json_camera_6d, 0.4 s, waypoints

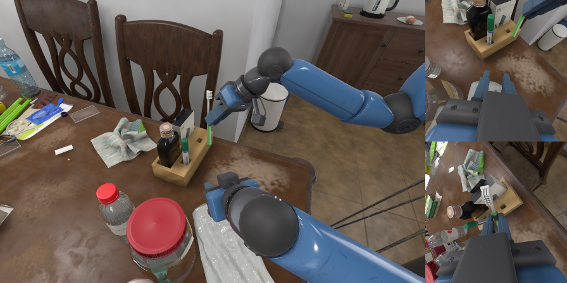R 0 -63 618, -61 48 63, 65 -14 75, 13. L 10 105 497, -28 -2 96, 93 -24 26, 30. Base. Camera 558, 3 -69 -72
{"right": {"position": [0.000, -0.063, 0.618], "rotation": [-0.445, -0.866, 0.228, 0.652, -0.139, 0.746], "gripper": 0.013}, "left": {"position": [0.010, 0.105, 0.497], "rotation": [-0.223, -0.971, -0.081, 0.935, -0.237, 0.265], "gripper": 0.030}, "base": [0.000, 0.000, 0.000]}

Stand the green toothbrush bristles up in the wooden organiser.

{"right": {"position": [-0.017, -0.075, 0.614], "rotation": [-0.505, -0.822, -0.263, 0.460, -0.514, 0.724], "gripper": 0.000}, "left": {"position": [0.010, 0.105, 0.497], "rotation": [-0.223, -0.971, -0.081, 0.935, -0.237, 0.265], "gripper": 0.030}, "base": [0.000, 0.000, 0.000]}
